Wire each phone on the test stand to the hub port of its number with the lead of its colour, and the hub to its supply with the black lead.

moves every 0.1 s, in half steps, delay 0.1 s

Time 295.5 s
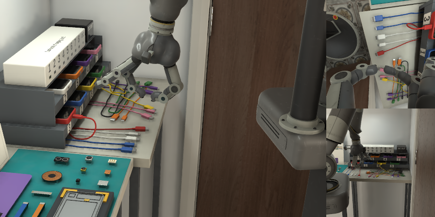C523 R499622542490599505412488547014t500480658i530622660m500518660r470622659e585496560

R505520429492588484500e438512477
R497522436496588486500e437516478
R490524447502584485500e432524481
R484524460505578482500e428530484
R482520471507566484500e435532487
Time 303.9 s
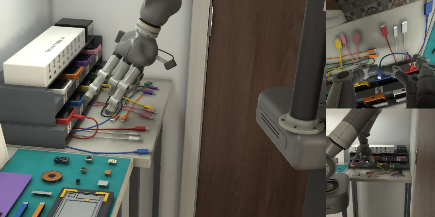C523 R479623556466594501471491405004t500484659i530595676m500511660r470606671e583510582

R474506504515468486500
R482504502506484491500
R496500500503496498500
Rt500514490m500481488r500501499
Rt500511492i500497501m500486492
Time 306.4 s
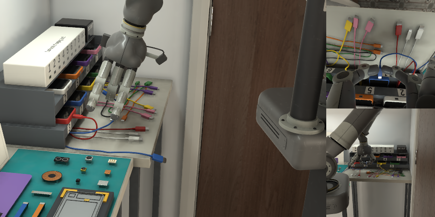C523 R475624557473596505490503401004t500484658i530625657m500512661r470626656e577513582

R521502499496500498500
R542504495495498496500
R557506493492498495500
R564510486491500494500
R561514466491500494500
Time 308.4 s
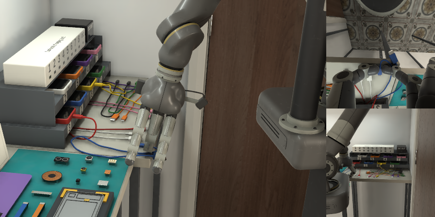C523 R501641521479598497491495400005t500484658i530625657m500512661r470626656e571507571

hold
R500482500
R499460503e528490506
R492452517e535490511
R484458534501500502500e534494512
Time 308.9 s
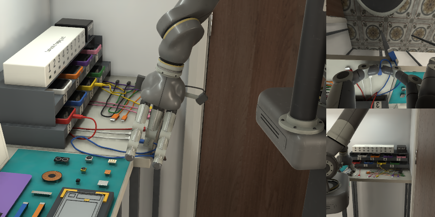C523 R501635521478598497491495400004t500484658i530625657m500512661r470626656e576505572

R473474555504500502500e524502516
R465488572505502504500
R460494579505502504500
R460496579507500503500
R462496578507500503500
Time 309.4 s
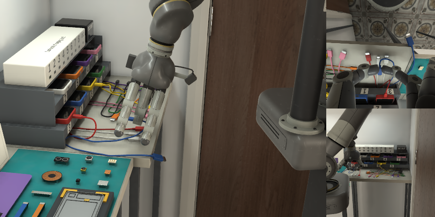C523 R491630539476597501491498400004t500484658i530625657m500512661r470626656e580508577

R459494578505502504500
R454494566505502504500
R449496551505500504500
R448496530e472522513
R450496515e468522509
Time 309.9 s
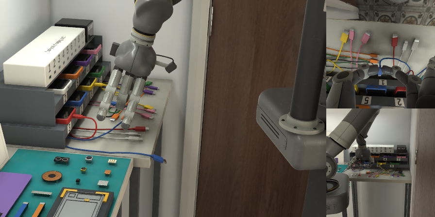C523 R478629556473596504491502400004t500484658i530625657m500512661r470626656e577513582

R459496507e471518502
R469496503
R484498501
hold
hold
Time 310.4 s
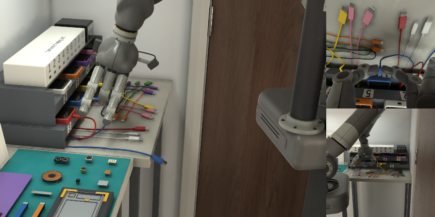C523 R470628558473596505491502400004t500484658i530625657m500512661r470626656e572516582

hold
hold
hold
R500500500
hold
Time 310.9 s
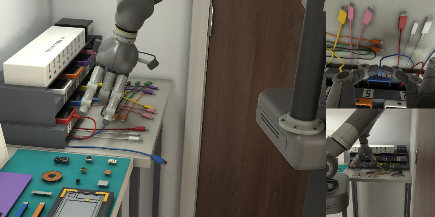C523 R470628558473596505491502400004t500484658i530625657m500512661r470626656e572516582

hold
hold
R489500502501496497500
R479502504501492497500
R477502505
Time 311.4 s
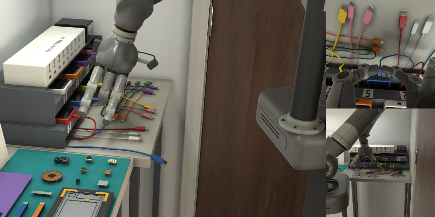C523 R468628558474596505493503400004t500484658i530625657m500512661r470626656e570517583

R485500502
R491498501500500500500
R494500501501500502500
R497500502500502512500
R498498501502502525500
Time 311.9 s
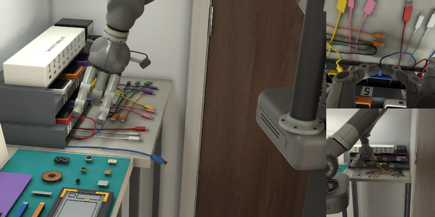C523 R465629559473596504494503400004t500484658i530625657m500512661r470626656e569518583

R500498500503502531500
R500500500502502534500e531470485
R500500500503502531500
R500500500502502525500
R499500498501502521500
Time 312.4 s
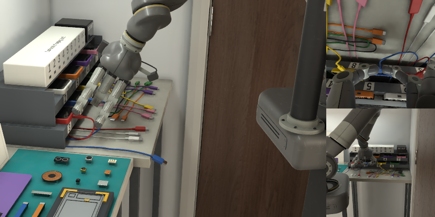C523 R465628559447584507491503400005t500484658i530625657m500512661r470626656e576510578

R500502500503502519500
R502504499503502519500
R502504499501502521500e518546562
R499500498502502522500
R497498499501500516500e515544550
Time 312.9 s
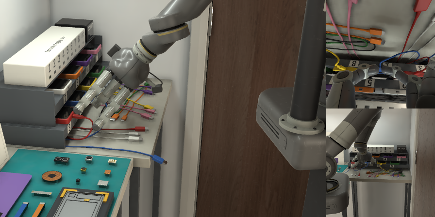C523 R465629558432573509489502401004t500484658i530625657m500512660r470626656e580517588

hold
hold
hold
R494500501t500502499m500497499r500499501
R491500501t500505497i500498502m500492496r500495504
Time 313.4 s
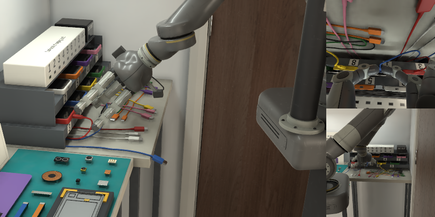C523 R465629558429569509489502401005t500484658i530625657m500512661r470626656e581519591

R487500501t500509495i500494505m500487492r500493506
R483500503500500500500t500513493i500491508m500481488r500493506
R482500504498498501500t500514492i500491507m500478486r500492506
R479500504t500516491i500492506m500476485r500492506
Ri500492506r500492506
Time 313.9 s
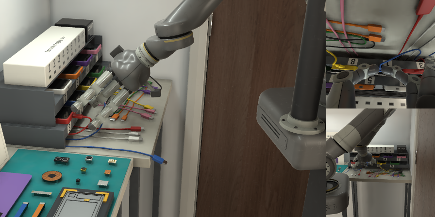C523 R463629558428569507490501400005t500484658i530616665m500512660r470615664e581520591

Ri500492505r500492505
Ri500492505r500492505
Ri500492505r500492505
Ri500492505r500492505
Ri500492505r500492504
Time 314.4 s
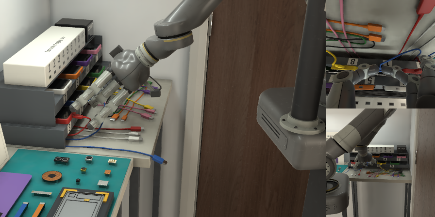C523 R463628558428569507490501400005t500484658i530607670m500512660r470603672e581520591

Ri500492504r500492504
hold
hold
Ri500494503r500497501
Rt500515491m500477485r500498501
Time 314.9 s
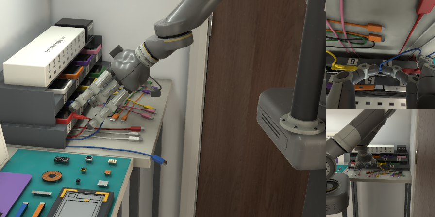C523 R463628558428569507490500400005t500484658i530601673m500512660r470596675e581520591

R494500501t500511493i500502499m500483489r500506497
R500500500t500503497i500516490m500495496r500518490
R502502499t500497500i500523484m500504500r500522487
R503500501t500496500i500519486m500506500r500522485
R509496499t500495500i500516487m500507500r500514489
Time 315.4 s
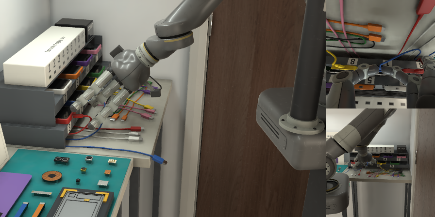C523 R463628558428569507490501400008t500483658i530619661m500514660r470617663e581520591

R515488498501500497500t500497500i500507494m500504500
R527476497499500491500t500499500i500502498m500501500
R537468498497502483500i500498502r500503497
R538472497493512481500r500504496
R532480499489520479500e508446434
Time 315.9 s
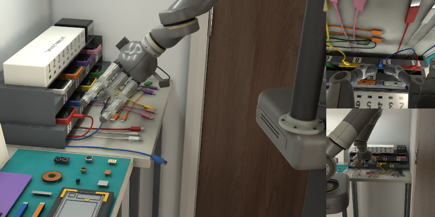C523 R471622558435576508487499401015t500480658i530626656m500518660r470622660e587506579

R529488501488524477500e504466453
R530490502486530478500r500503497
R540494503475544475500
R551496506465560470500
R555498513459574472500
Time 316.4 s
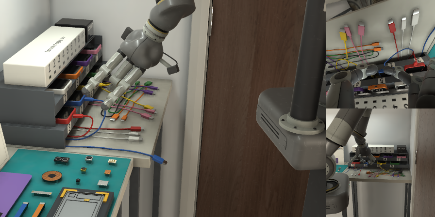C523 R482620559458590511450487414014t500480658i530625657m500518660r470621660e589502573

R557498516456584478500r500503497e518510522
R556500522459594483500e521502511
R551500529465598486500e517494494
R545502531474600488500r500503497e510488482
R539506532479600489500
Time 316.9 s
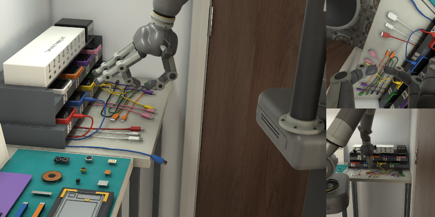C523 R497620566479598505402479492014t500480658i530625657m500518660r470620661e594500573

R536510534484600486500r500503497
R531512535487600482500r500503497
R521514534487600480500r500503497
R510516534491600478500r500507494e452520514
R495520529492594476500e439534524
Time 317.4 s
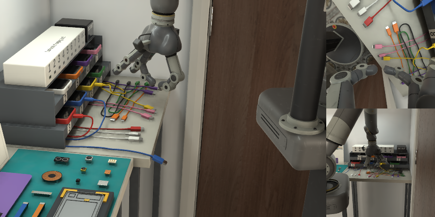C523 R504624575500600503438498579014t500480658i530625657m500518660r470618663e586501571

R479520523493586474500r500507494e430544527
R471518518495576473500e427550527
R470518516494564475500
R475524513494550483500
R482530509495534489500
